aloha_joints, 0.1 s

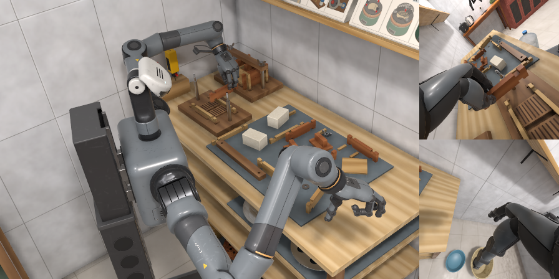R joints 8 74 32 123 72 -103 34, 462 -444 286, 1 -1 -100, 98 -20 1, 96, tips 17 -13 122, 29 106 123, 6 107 125, -13 40 67. L joints 55 112 -59 90 149 -80 -84, 444 490 161, 3 -3 -100, -28 96 -4, 6, tips 17 -34 123, 25 -58 124, 6 -57 125, -14 -43 56. Torso joints 542. Base. Camera -14 -1152 1163, 16 78 -60, 95 -29 -12
[0.962, 1.963, -1.029, 1.572, 2.603, -1.404, -1.459, 0.07, 0.017, -0.034, 0.123, 0.025, -0.058, 0.124, 0.006, -0.057, 0.125, -0.014, -0.043, 0.056, 0.140, 1.295, 0.564, 2.151, 1.252, -1.795, 0.589, 1.00, 0.017, -0.013, 0.122, 0.029, 0.106, 0.123, 0.006, 0.107, 0.125, -0.013, 0.040, 0.067, 0.542, 0.000, 0.000, 0.000]

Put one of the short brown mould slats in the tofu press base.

[0.894, 1.983, -1.088, 1.627, 2.634, -1.312, -1.557, 0.00, 0.019, -0.053, 0.117, 0.023, -0.049, 0.121, 0.006, -0.046, 0.120, -0.013, -0.043, 0.056, 0.140, 1.295, 0.563, 2.150, 1.251, -1.795, 0.589, 1.00, 0.017, -0.013, 0.122, 0.029, 0.106, 0.124, 0.006, 0.107, 0.125, -0.013, 0.040, 0.067, 0.542, 0.000, 0.000, 0.000]
